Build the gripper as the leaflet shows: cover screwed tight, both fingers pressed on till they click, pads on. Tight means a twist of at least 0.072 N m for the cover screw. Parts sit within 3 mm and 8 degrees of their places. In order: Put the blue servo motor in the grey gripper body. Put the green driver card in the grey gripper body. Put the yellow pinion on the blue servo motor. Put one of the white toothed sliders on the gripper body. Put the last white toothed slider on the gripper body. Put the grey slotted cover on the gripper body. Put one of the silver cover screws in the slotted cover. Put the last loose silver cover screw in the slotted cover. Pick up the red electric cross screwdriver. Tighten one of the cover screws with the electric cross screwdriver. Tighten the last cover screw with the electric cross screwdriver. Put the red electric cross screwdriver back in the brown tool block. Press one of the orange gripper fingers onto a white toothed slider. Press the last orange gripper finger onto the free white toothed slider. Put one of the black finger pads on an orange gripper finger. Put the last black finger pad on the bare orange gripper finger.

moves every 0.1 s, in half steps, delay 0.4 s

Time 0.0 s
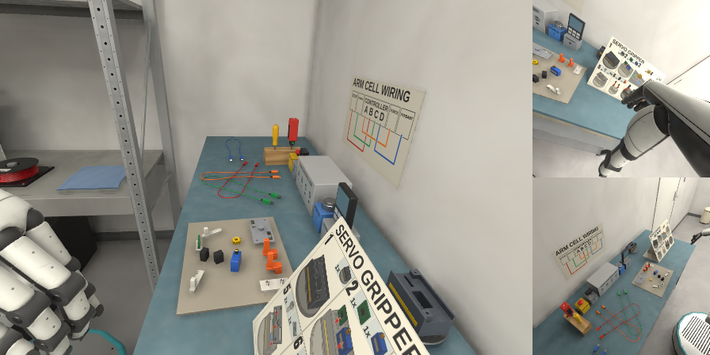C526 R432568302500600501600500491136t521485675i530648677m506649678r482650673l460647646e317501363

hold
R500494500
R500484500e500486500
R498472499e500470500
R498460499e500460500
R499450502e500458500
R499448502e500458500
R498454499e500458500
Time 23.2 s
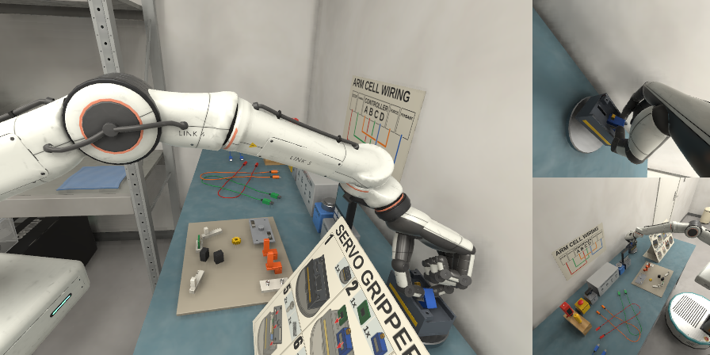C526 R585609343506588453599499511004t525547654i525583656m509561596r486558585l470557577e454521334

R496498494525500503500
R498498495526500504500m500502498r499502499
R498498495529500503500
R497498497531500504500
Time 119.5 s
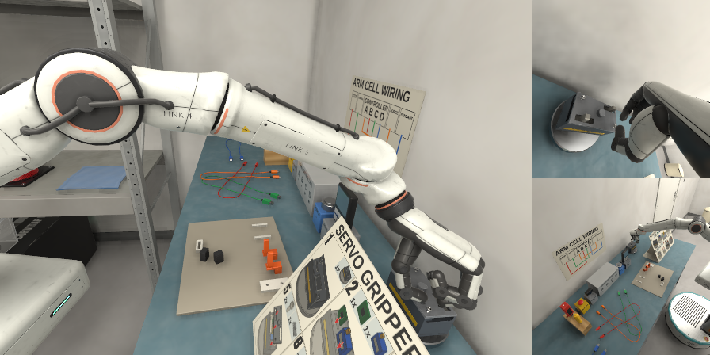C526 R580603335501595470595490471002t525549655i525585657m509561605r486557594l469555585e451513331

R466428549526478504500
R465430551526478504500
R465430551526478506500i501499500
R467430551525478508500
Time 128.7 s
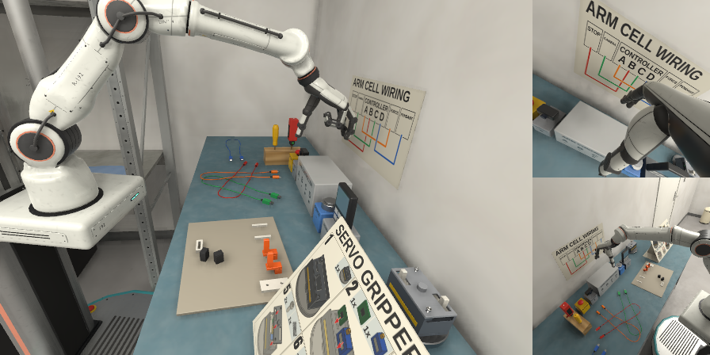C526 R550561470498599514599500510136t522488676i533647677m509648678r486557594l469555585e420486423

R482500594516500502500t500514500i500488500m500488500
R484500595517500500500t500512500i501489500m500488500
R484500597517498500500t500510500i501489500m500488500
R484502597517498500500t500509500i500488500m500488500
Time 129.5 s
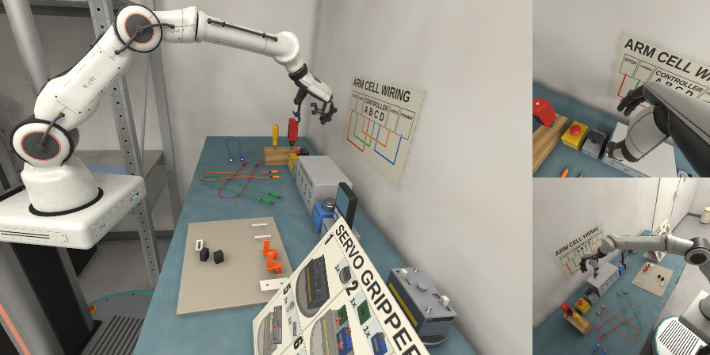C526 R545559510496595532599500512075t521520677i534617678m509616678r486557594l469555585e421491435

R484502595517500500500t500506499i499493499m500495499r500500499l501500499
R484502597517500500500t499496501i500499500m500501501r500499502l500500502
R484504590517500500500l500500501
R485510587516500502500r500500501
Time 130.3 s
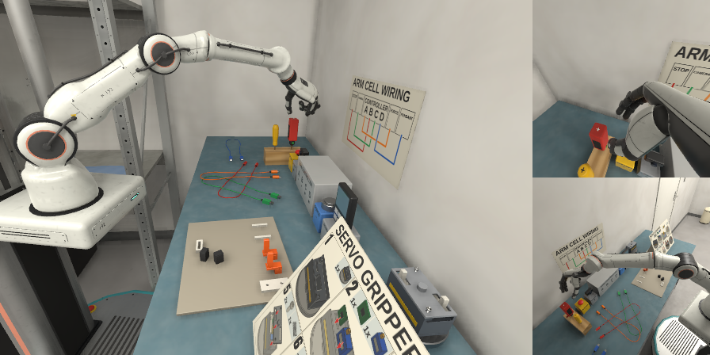C526 R538561554493585552599500513059t521526677i534606678m509607678r486557594l470555585e425505450

R497512503
hold
hold
hold
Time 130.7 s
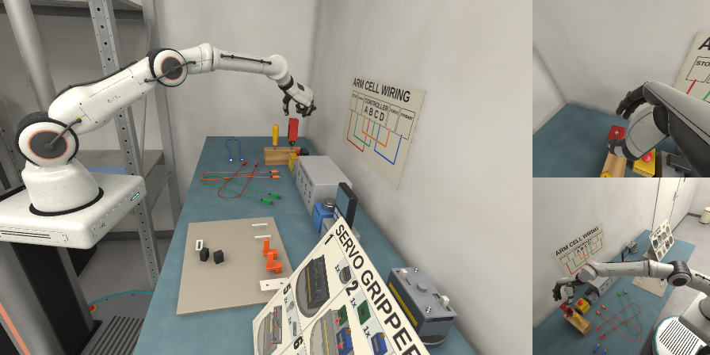C526 R537566565493583556599500513060t521526677i534607678m509607678r486557594l470555585e427513456

R499498497
hold
R496500499
R494512500
R492526499
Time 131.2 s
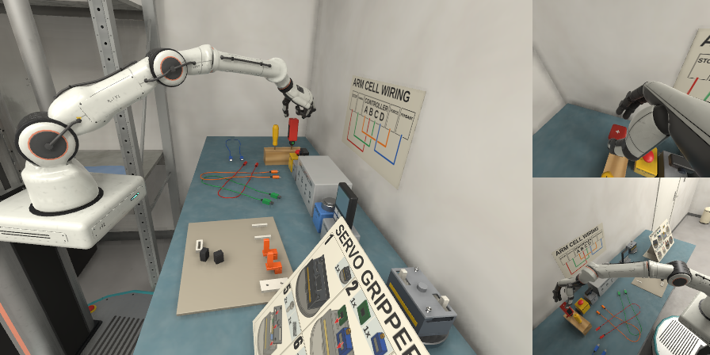C526 R537567566493582556599499513060t521526677i534607678m509607678r486557594l470555585e427513457

R494540500499500502500
R496544499
R497538497
R497528497
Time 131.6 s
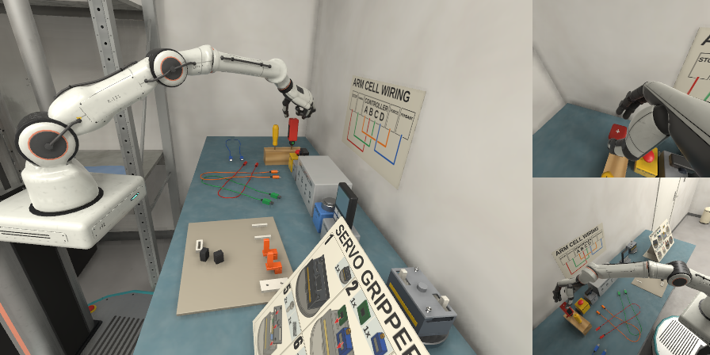C526 R536569566493582556599499513060t521526677i534607678m509607678r486557594l470555585e427514457

R499512497
R497502497
hold
hold
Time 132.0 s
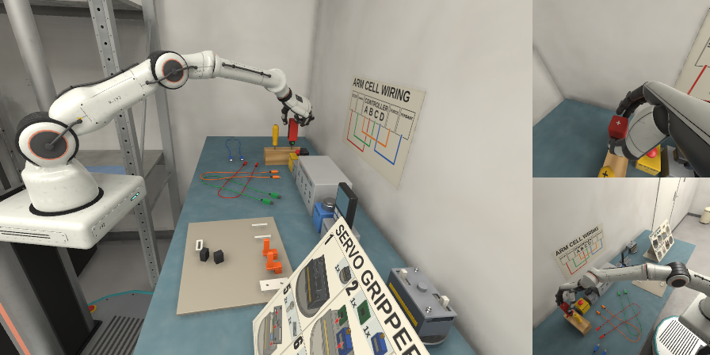C526 R536578566492582556599500513060t521526677i534607678m509607678r486557594l470555585e428515457

hold
hold
hold
R496496499
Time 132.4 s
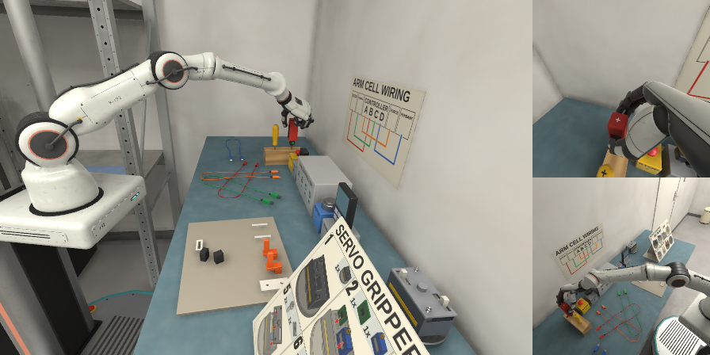C526 R536580566493582556599500513060t521526677i534607678m509607678r486557594l470555585e428515457

hold
R496496499500498500500
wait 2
Rt500506500i500496500m500495500
hold
Rt500506500i500496500m500495500
Rt500505500i500496500m500495500
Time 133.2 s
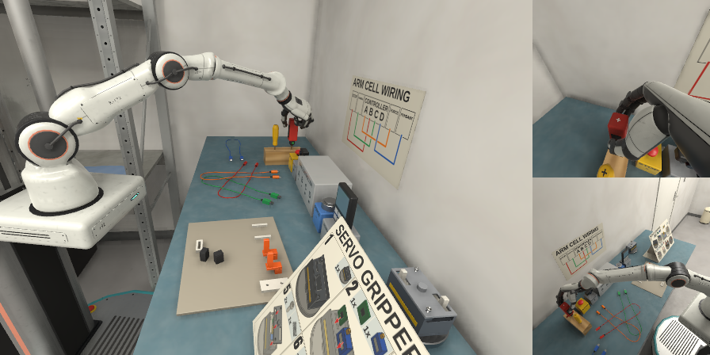C526 R536580566492583556599500514060t521526677i534607678m509607678r486557594l470555585e428516457

Rt500504500i500496500m500495500
Rt500504500i500496500m500495500
Rt500505500i500496500m500495500
Rt500505500i500496501m500495500
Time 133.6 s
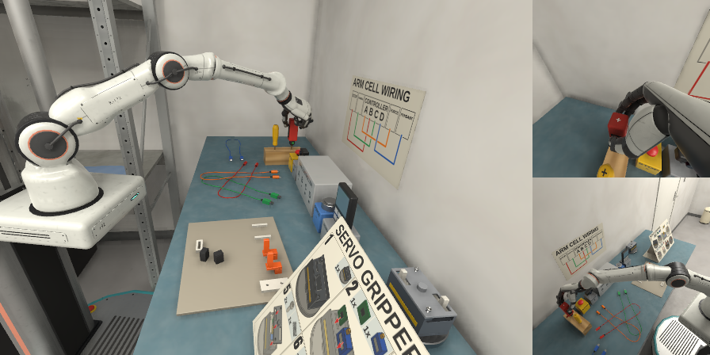C526 R536580566492582556599500514050t521532677i534603678m509602678r486557594l470555585e428516457

Rt500500499m500500499
Rt500505499i500499500m500497499
Rt501516496i499495498m500493497r500501497l500501497
Rt502527493i499490497m499488496r500500496l501500496
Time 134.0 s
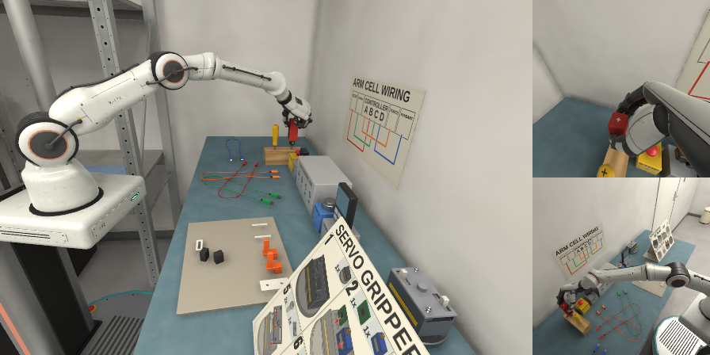C526 R536580566492582556599500514040t521536677i534598678m509597678r486557594l470555585e428516457

Rt503529492i498488497m499486496r500500496l501501496
Rm499486495r500500496l501501496
Rr500500496
Ri499487496r500500496l501501497
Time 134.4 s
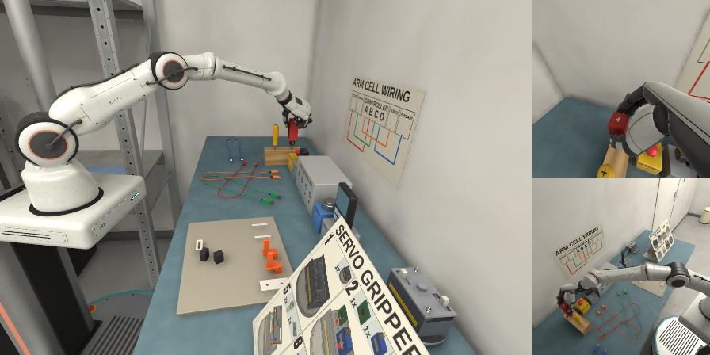C526 R536580566492582556599500514037t521538676i534596678m509596678r486558591l470556582e428516457

Rr500501496l500501497
R496486499
R497466497r499501496l500501497
R497436497
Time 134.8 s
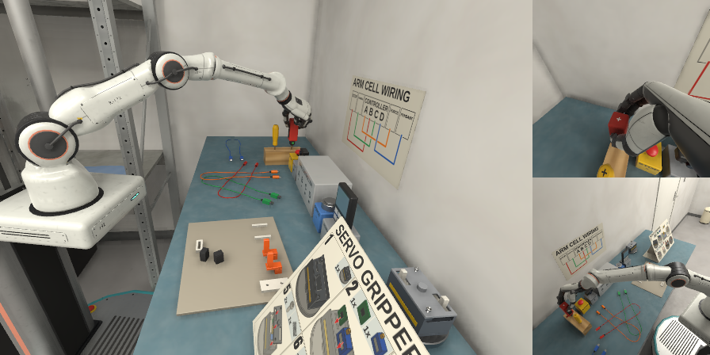C526 R536580566492582556599500514036t521539677i533596678m509596678r486557587l470557578e428516457

R497414497r499501497l500501497
R498402493500502500500
R501398486r500502498
R506400468500504500500
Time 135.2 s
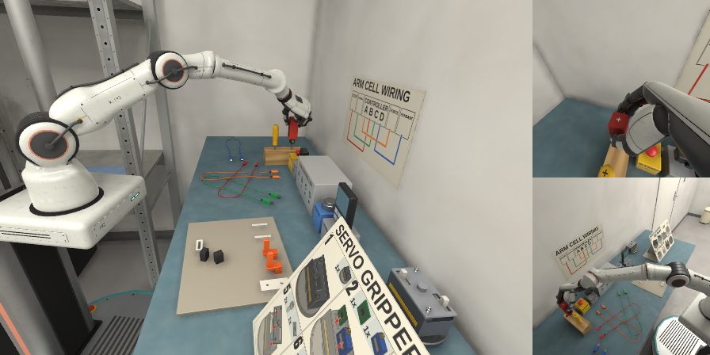C526 R536576566492582556599501514036t521539677i534596678m509596678r486558583l470558575e427515457

R510410446500508500500
R517428425500512500500t502527492r500502499
R522450410500514500500
R523468402500516500500
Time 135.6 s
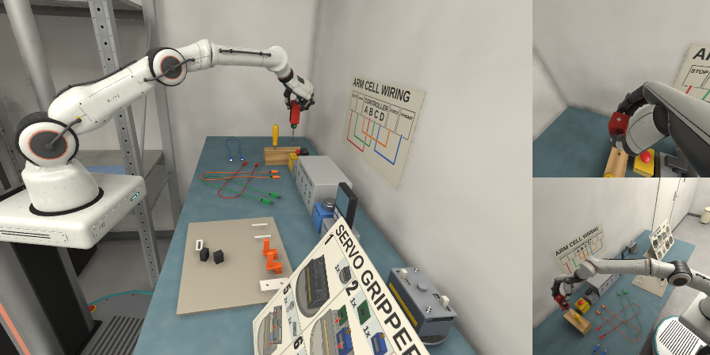C526 R536556565493582556599500512036t521539677i534596677m509596678r486559580l469559573e427513456

R522478399498518499500
R522482399498520499500
R523486397498520499500
R523490397498520499500
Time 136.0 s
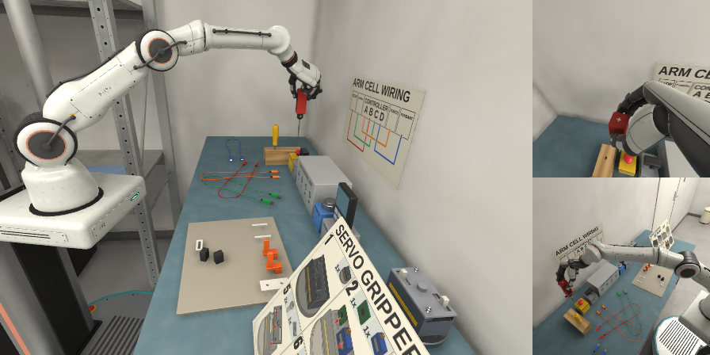C526 R541542548499582557600500502036t521539677i534596677m509596678r486561579l469559572e424503449

R524492395497520501500
R522494399497520501500
R523498397498520499500
R521498398498520499500
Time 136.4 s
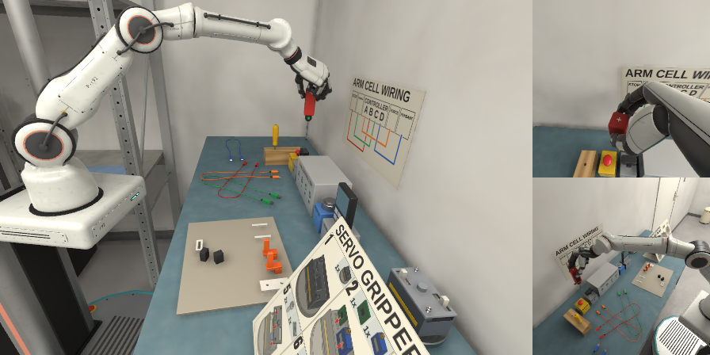C526 R547540526507582557599500487036t521539677i534596677m509596678r486561579l469559572e419492440

R521498397497520501500
R521498397497520501500
R523500397500520500500
R523498397500520500500
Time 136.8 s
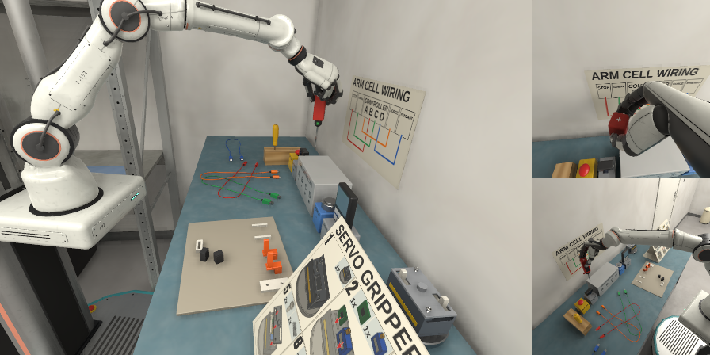C526 R553539504516582555596500472036t521539677i534596677m509596678r486561579l469559572e416486432

R522500399497520501500
R522500399497522501500
R522500399498522499500
R521498398498520499500
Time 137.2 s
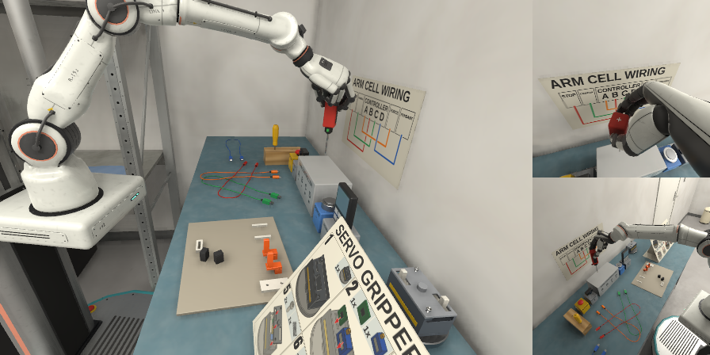C526 R559540481524582552591500458036t521539677i534596677m509596678r486561579l469559572e414482425

R522498401498520499500
R522498399498520499500
R520500400498520499500
R519498398498522499500
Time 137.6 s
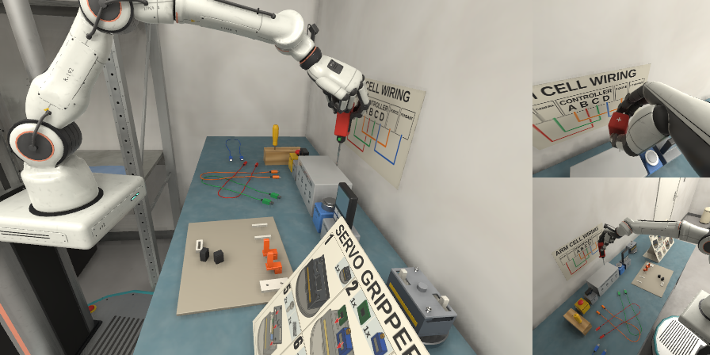C526 R565541459531583547583501444036t521539677i534596677m509596678r486561579l469559572e414482420

R516500399498520499500
R513502396499520502500
R513502396499522502500
R510500397498522499500
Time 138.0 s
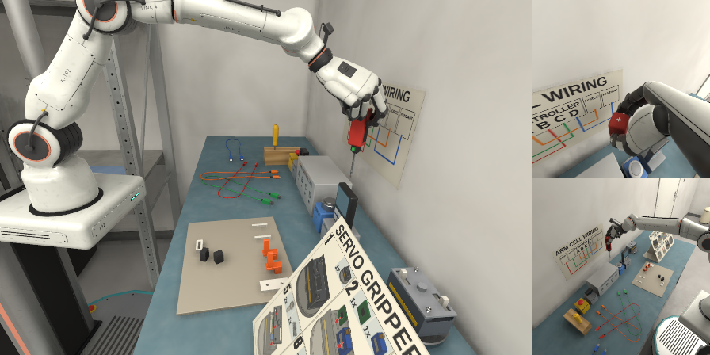C526 R570541436538583541574500433036t521538677i534596677m509596678r486561579l469559572e416482416

R507502400498520499500
R505502399498520499500
R504504396498522499500
R503502394498522499500
